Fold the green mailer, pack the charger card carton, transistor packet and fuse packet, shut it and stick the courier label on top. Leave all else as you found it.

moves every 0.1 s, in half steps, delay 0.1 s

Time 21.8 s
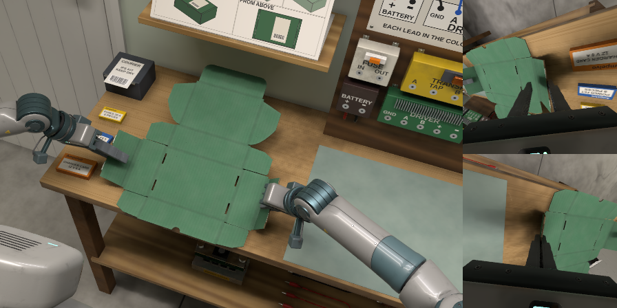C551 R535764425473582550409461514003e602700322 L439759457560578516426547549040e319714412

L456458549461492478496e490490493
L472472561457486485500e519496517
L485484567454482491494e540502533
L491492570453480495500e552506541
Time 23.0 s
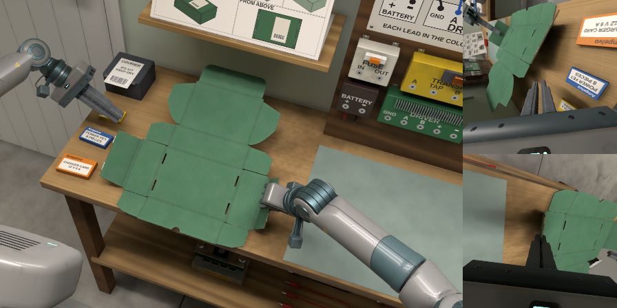C551 R535764425473582550409461514003e602700322 L441758491575563482434573482000e352718430

L616540529467488497500
L630540499474494498500
L638540476480498501500
L640540462486498501500
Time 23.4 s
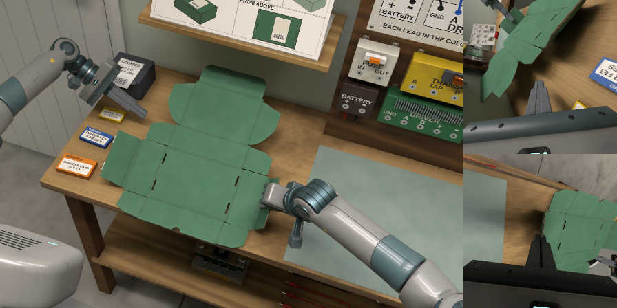C551 R535764425473582550409461514003e602700322 L459764496578557474437570465000e375720435

L638540455
R500500500499498504500 L625536454
R503504503495496512500 L607528459
R504506504492494517500 L575520471
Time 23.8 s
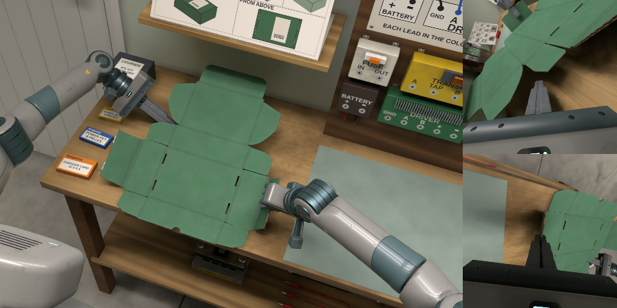C551 R535764425472582549409460514003e602700322 L481771490578556472437568462000e387725435

R506508505491494522500 L542510481
R506508505491494522500 L517504491
R503508506493494523500
R502508504493494523500
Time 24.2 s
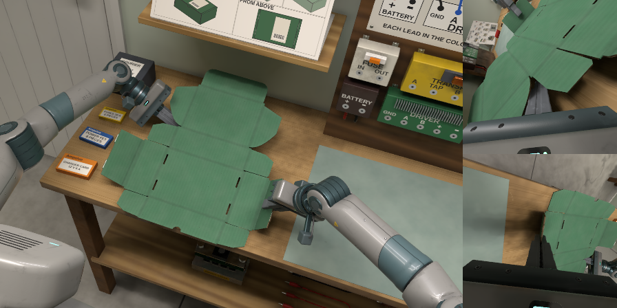C551 R536766426461581544414451513003e602702321 L488773487578556472437568461000e389726434

R503508503494494524537
R503506503495494520500
hold
hold
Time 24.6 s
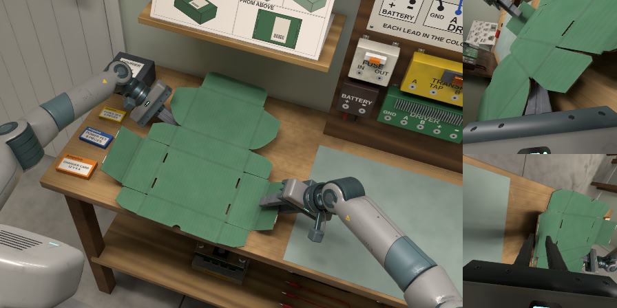C551 R537768426450577539420441512040e602705321 L488773487578556472437568461000e389726434

hold
R510484492497500503500
R526466483493500505500
R540436477492502503500
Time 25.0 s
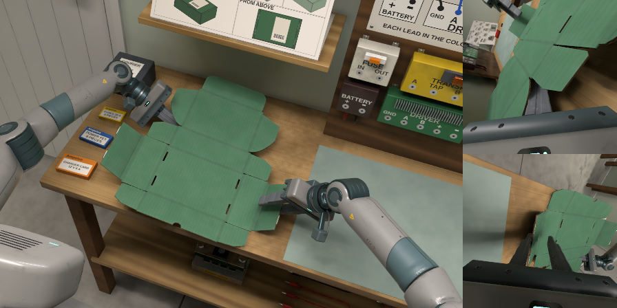C551 R538767426448576538421440512040e602705320 L488773487578556472437568461000e389726434

R541410472491506498500e510452477
R512406484495510488500
R472420499502516474500
R433446515507518463500
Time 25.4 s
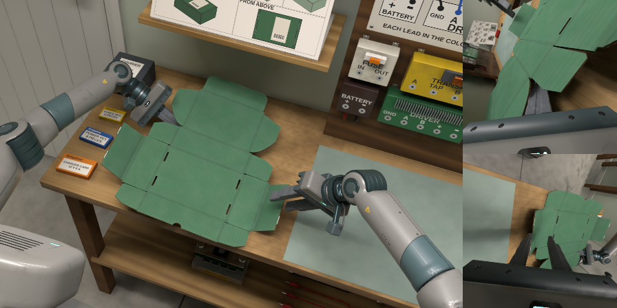C551 R543755423451579537421442517040e604697318 L488773487578556472437568461000e389726434

R409468526509520457507
R397490531512518454500
R391506534512516454511
R387518535513514453500
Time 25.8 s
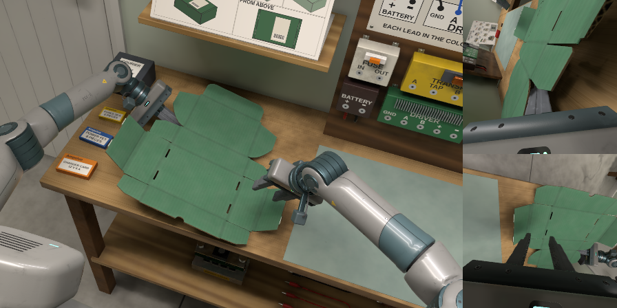C551 R530750427474586545411461524058e598689332 L488773487578556472437568461000e389726434

R386524537513514453511
R386526537513514453500
R386530537512514451516
R400548531511512458500
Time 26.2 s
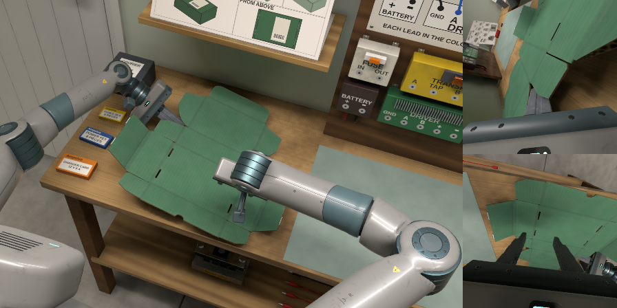C551 R512755433500586551406483529083e582687359 L488773487578556472437568461000e389726434

R419574524510510466500e377532624
R448586513506506478500
R472578504
R489562501
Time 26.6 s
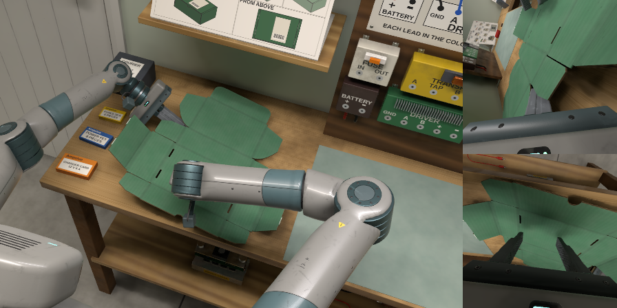C551 R500766437518582554406499534085e566692375 L488773487578556472437568461000e389726434

R497548497501500499500
R500542497
R500538497
R498536496
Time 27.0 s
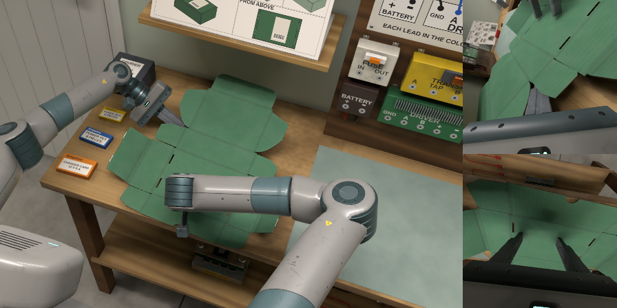C551 R499773437520581555406500534085e564697377 L488773487578556472437568461000e389726434

hold
hold
hold
hold
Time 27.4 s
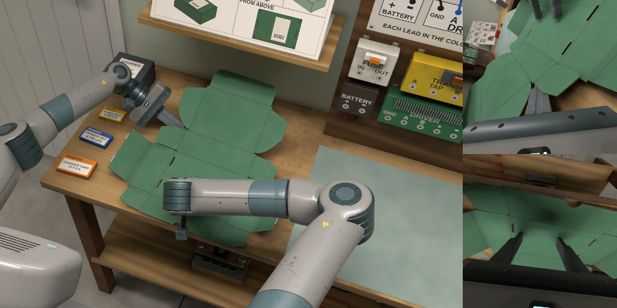C551 R499774437521580556406501534085e564698377 L488774487578556472437568462000e389727434

hold
L505492507
L509488511
L515482511
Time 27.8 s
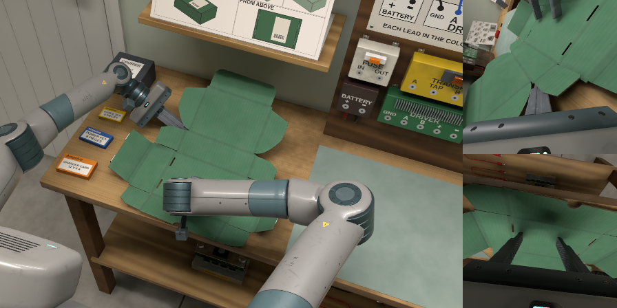C551 R499774437521580556406501534085e564698377 L488774487578556472437568462000e391727434

L516474506500502500500
L520472496497508500500
L520468483494516500500
L509456463493518502500
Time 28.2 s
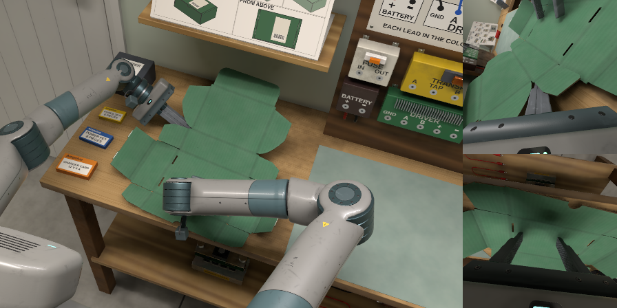C551 R500774437522580556406501535085e564698377 L490772488577556470436568463000e397724435

L496444445492518503500
L487452448
hold
hold
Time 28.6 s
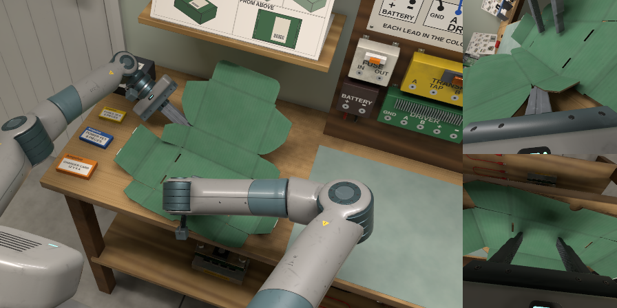C551 R500773437523580556406502535086e563697377 L489765482574556462433566466000e393722435

hold
hold
hold
R491530492493494507500 L497504492498504496500
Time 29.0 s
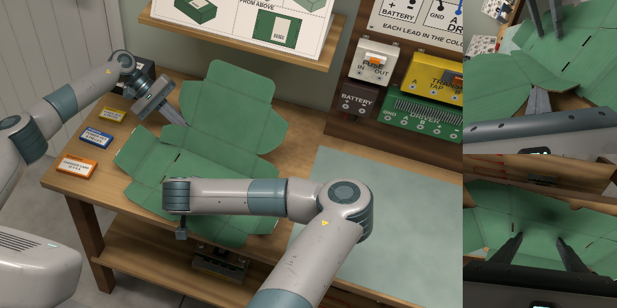C551 R500773437522580556406502535086e563697377 L489764481574556462432565466000e392722435

R491532492493492507500 L490516491500504492500
R490534491495488506500 L481524485499506486500e491520495
R489534488495486506500 L473524479499508483500e483526492
R489532488495484506500 L467516473499510483500e475528491
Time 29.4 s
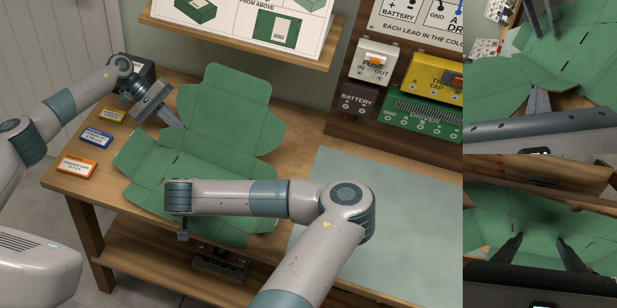C551 R499774437519580557405501530085e564697376 L487768480576551460436569467000e391725435

R491530486494482503500 L466508469499510483500
R494528486494486503500 L469500466499510483500
R495526488494488503500 L473494470499510486500
L482494475499508489500
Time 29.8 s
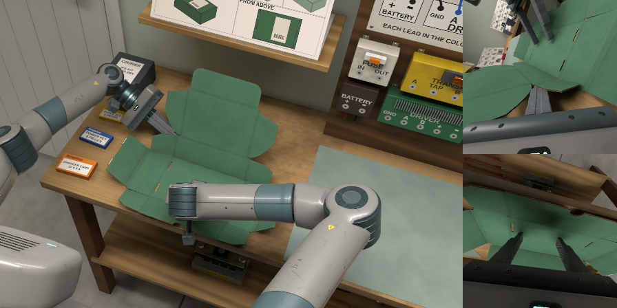C551 R497775436513580558402500522085e567697374 L481769476578544456441575470000e384730433

hold
hold
hold
hold
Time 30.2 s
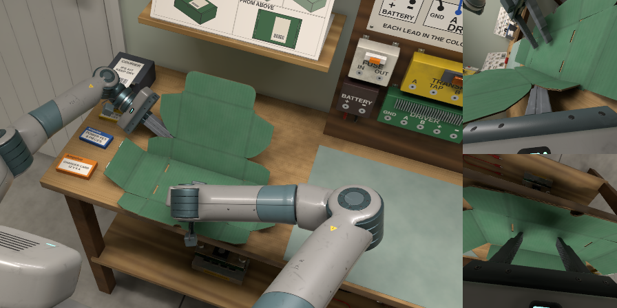C551 R497775435512581558402500520085e567697374 L480769474579542455443577472000e383731433

hold
hold
L492500490503500506500
L488502486506500511500
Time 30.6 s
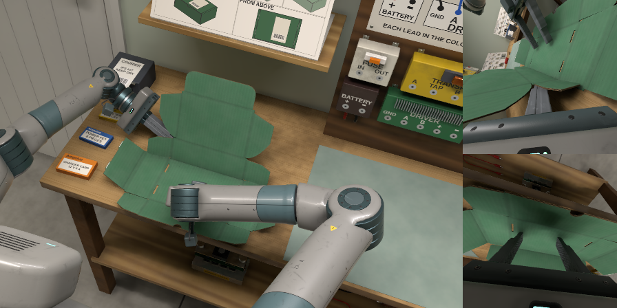C551 R497775435512581558402500520085e568697374 L480769474579543455442577472000e382731433

L489498479514500515500
L492490474515502516500
L496490475513502512500
hold
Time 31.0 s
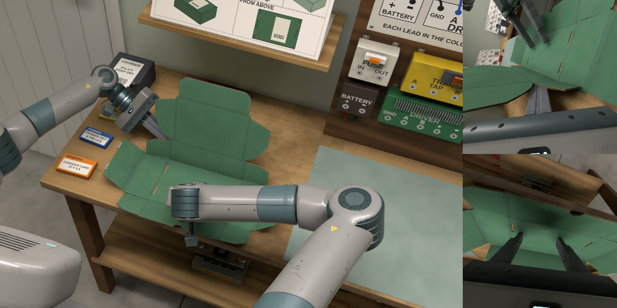C551 R497775435511581558402500519085e568697374 L479768472575552460437574477000e375729433

hold
hold
hold
hold
L498490485505500510500
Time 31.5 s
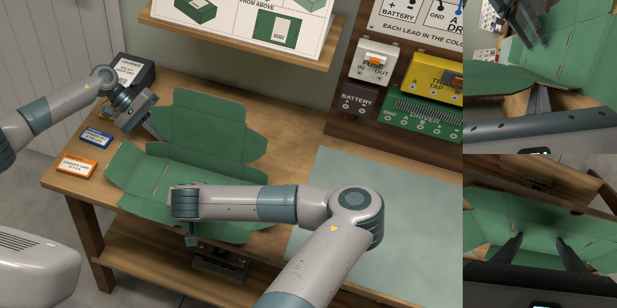C551 R497775435511581558402500519085e568697374 L479768471575553461436574479000e373728433

L493486472511498518500
L492486461518500525500
L492488452524506527500
L495496449526512528500
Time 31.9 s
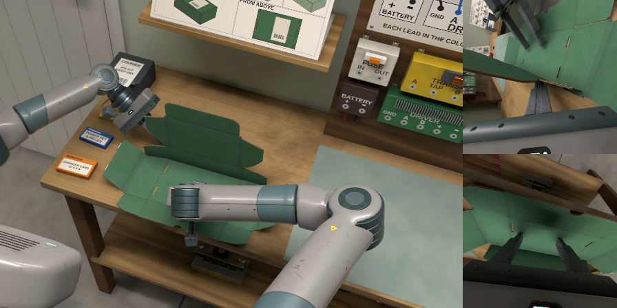C551 R497775435511581558402500519085e568697374 L478767468570563466430569483000e368724433

L495500449524518527500
R506526497496504499500 L497504459515516519500
hold
hold
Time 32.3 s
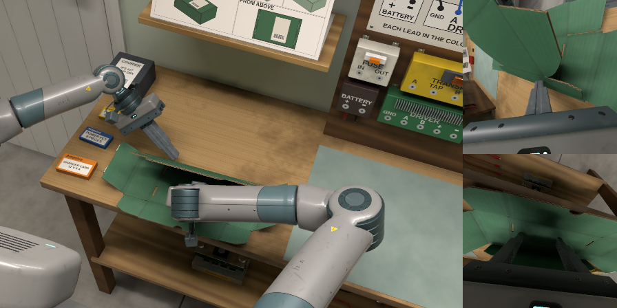C551 R497775435511581558402500519084e568697374 L477767462559575470421561497000e367718434

L500502492
hold
hold
hold
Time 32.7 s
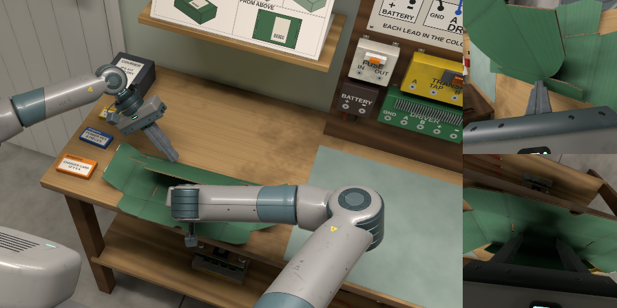C551 R497775435511581558402500519084e568697374 L477767461558576470420560498000e367718434

L496508478506506505500
L494514462512508511500
L492522455512510511500
L492528452
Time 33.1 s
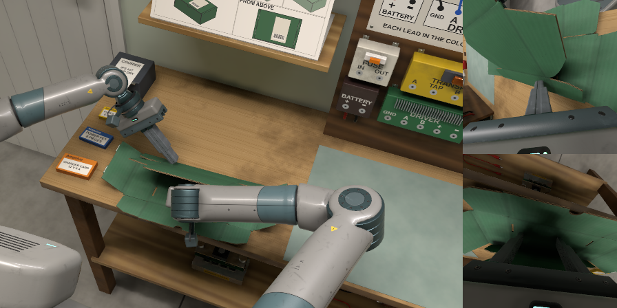C551 R497775435511581558402500519085e568697374 L476767459555579473418558503000e366717434

L494536456
L495538461
L496538469
L496534475
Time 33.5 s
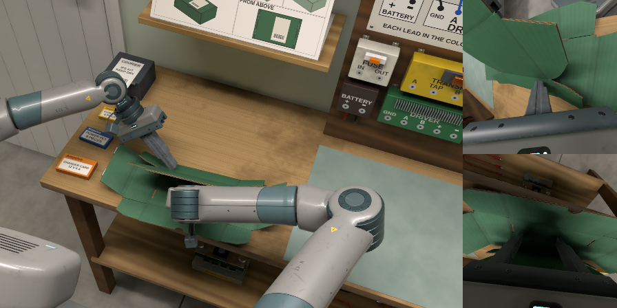C551 R497775435511581558402500519085e568697374 L476768456555580475418558505000e364718434

L499518489497508503500
L500500508500510503500
L502482537503512500500
L500470565504512496500
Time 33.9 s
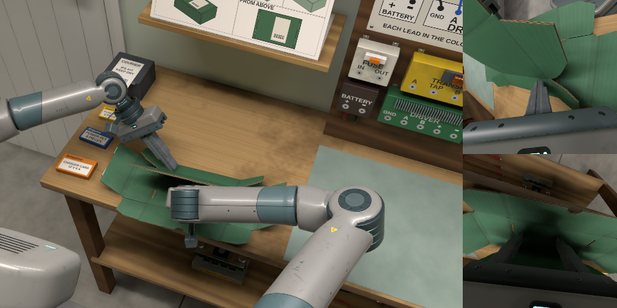C551 R497775434511581558402500519085e568697374 L476767457554580473419558508000e366717434

L495480592501508493500
L491494602500506492500
L480518603504506493500
L472536599512506495500
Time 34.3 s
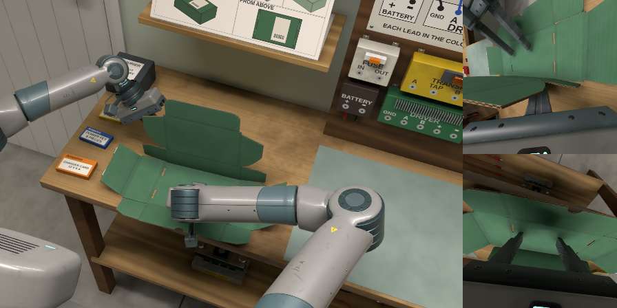C551 R497775435511581557402500519085e568697374 L475766472556577470422561512000e373717436

L469546585518508498500
L471548568521506500500
L480534544517504502500
hold
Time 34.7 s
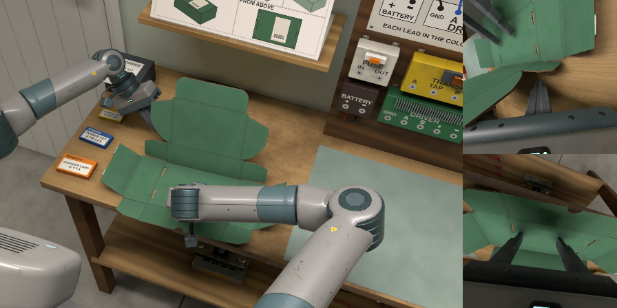C551 R497775435511581557402500519085e568697374 L471772483556579476423561520000e377718436

L495508509
hold
hold
hold
hold
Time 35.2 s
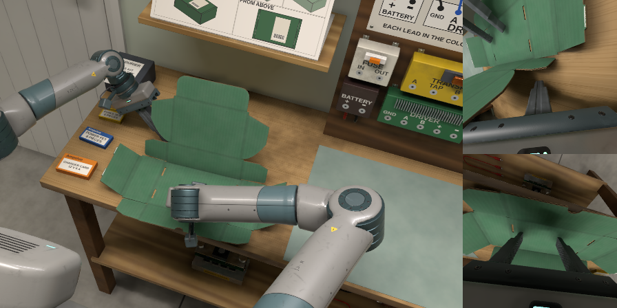C551 R497775435511581557402500519085e568697374 L470773485555580477423560522000e377718436

hold
L501502501
L503504503
hold
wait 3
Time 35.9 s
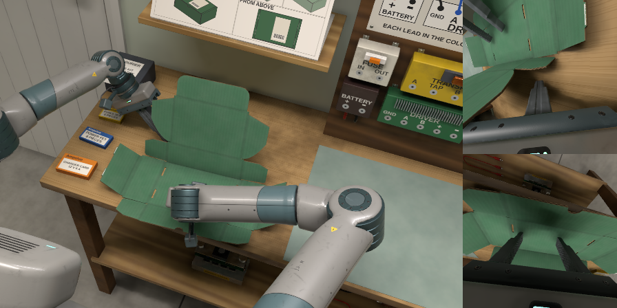C551 R497775435511581557402500519085e568697374 L470774485555580477423560522000e377718436

L473500476504496501500e446500494
L445502450509492502500e389498483
L431500427514490502500
L439496412517490502500
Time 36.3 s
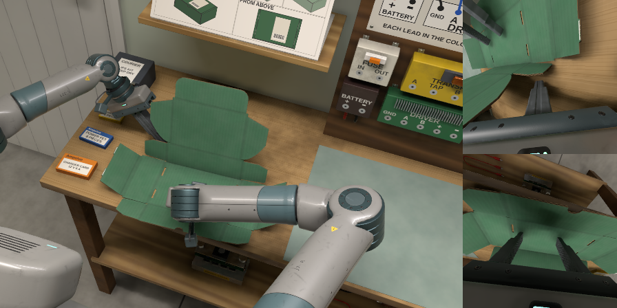C551 R497775435511581557402500519085e568697374 L464774480555582483421558522000e364718434

L461492409521492503500
L480492409523492504500
L504488415523494504500
L526488421523494504500
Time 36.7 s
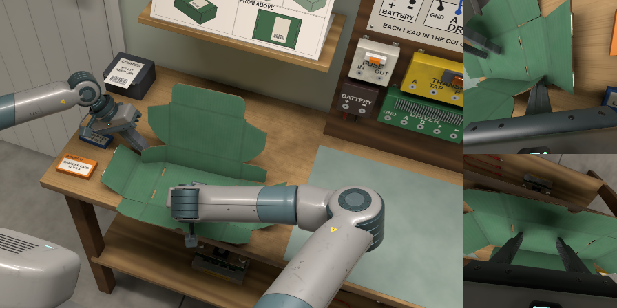C551 R497775435511581557402500519085e568697374 L459773466554584496419553525000e348716429

L546490431523494504500
L560494446524494503500
L568498467520496502500
L570500485513496501500
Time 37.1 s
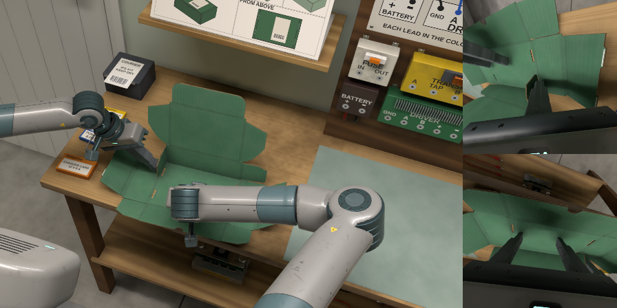C551 R497775435511581557402500519085e568697374 L467772457551585509417547528000e350715430

L567502504507498501500
L560504517
L548506524
L535506524
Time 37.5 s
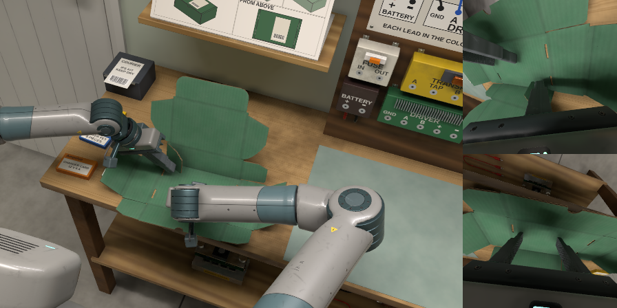C551 R497775435511581557402500519085e568697374 L477772458551585512416546529000e359716433

L522504520
L513502512
L497500497
L479496478
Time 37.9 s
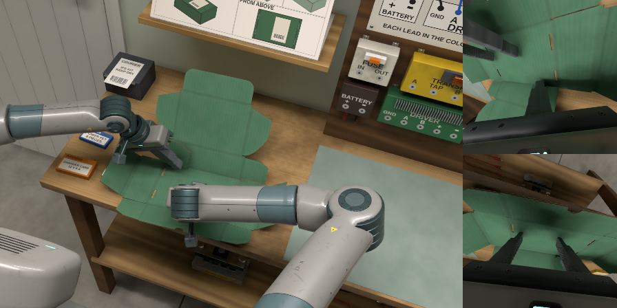C551 R497775435511581557402500519085e568697374 L479773460551585512416546529000e362716434

L452494470499500499500
L425492473496502499500
L427494482
L449496491
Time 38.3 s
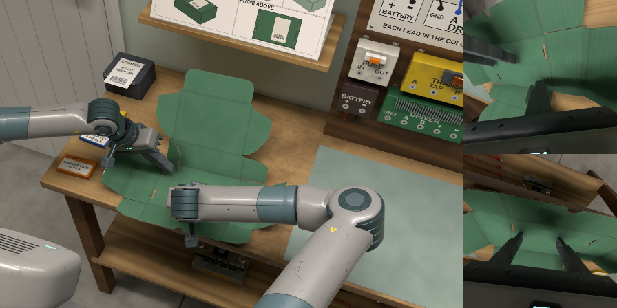C551 R497775435511581557402500519085e568697374 L470772456552585511417547529000e353716431

hold
L493500499497500500500
hold
hold
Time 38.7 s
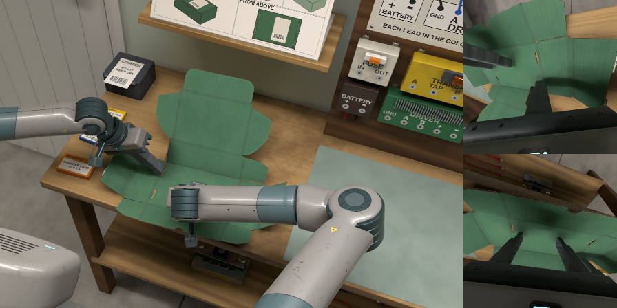C551 R497775435511581557402500519085e568697374 L467771456552585510417547529000e350716430

L497498503
L482490514494502500500
L467478519490504499500
L460466491493502505500
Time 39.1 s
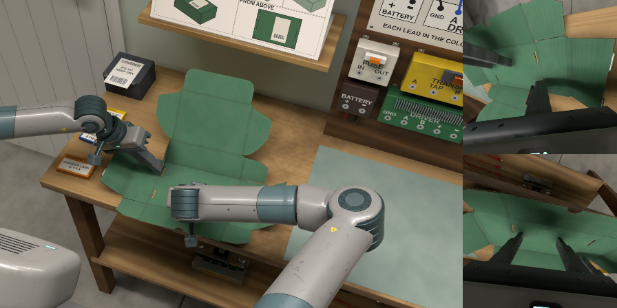C551 R497775435511581557402500519085e568697374 L465770457552585508417548528000e348715430

R506522503 L462458450501500511500e476460497
R510508504493502502500 L477458409512496519500
R516494506487504502500 L489464387520494523500
R533490511478504504500 L502470375522494523500
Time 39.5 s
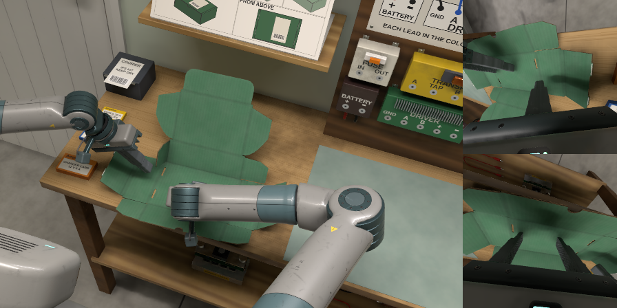C551 R497775435511583555402500520085e568696374 L460764447545589511413541529000e346709430

R546490515469506507500 L508474369524492524500
R555488514462506509500 L517480367524492521500
R553490513460506512500 L526490367524494521500
R552492514458506511500 L537504369521494519500
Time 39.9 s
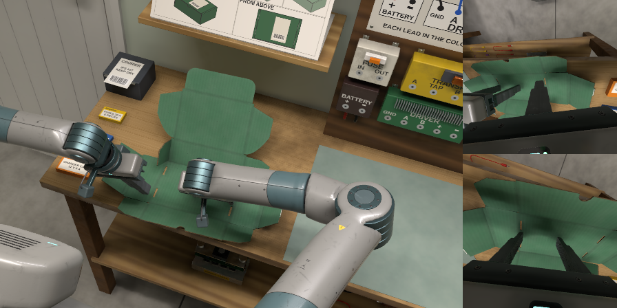C551 R505774437509592538403500523085e571691371 L462761427533591524408526529000e359705435

R553494516460506512500 L546516374519496517500
R547494513464504510500 L552534385521494516500e695520517
R539498511469504510500 L553550400523494513500e696514504
R524514506 L543564431525496509500e658514495
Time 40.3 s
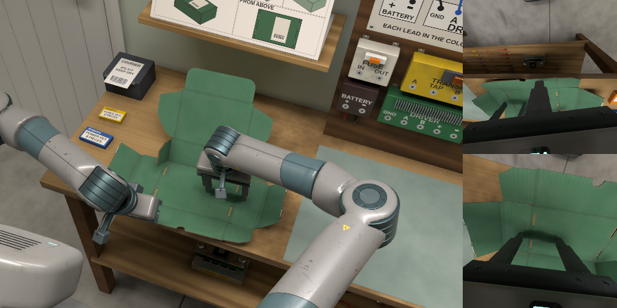C551 R513773440504598518403500525085e571689371 L470766409524590536405514529000e389707438

R511532502489502503500 L531568463524498503500e610520489
R503532500 L516552488
R500520500
L501512499
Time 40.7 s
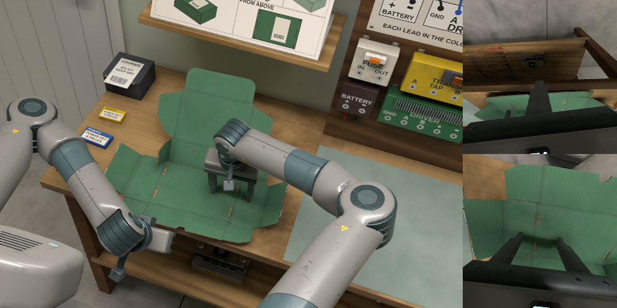C551 R515776440503599513403500526085e570691372 L474774404523586545405510529000e403710437

hold
hold
hold
L507502517500498500500
L514502532
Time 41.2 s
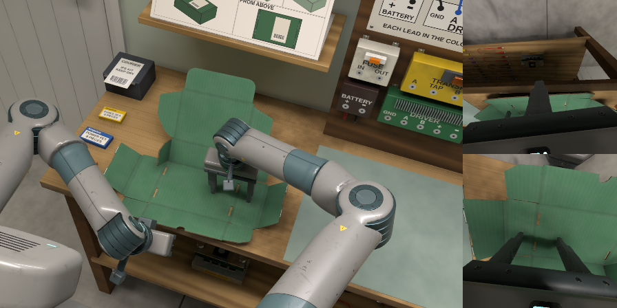C551 R515776440503599513403500526085e570691372 L474775404523586545405510529000e403710437

L516500544
L517496547
L515486549
L515474552
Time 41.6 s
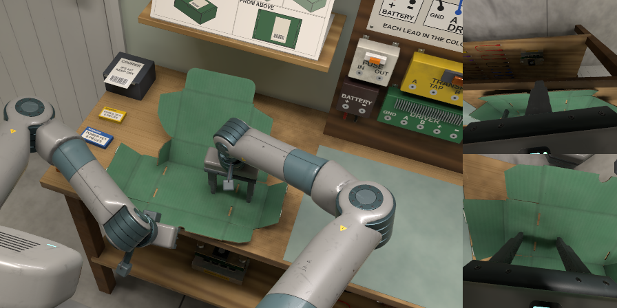C551 R515776440503599513404500526085e570691372 L476775410522586545404510528000e400708437

L516458557497502497500
L517448559493502493500
L517448561484504488500
L516456563477506484500
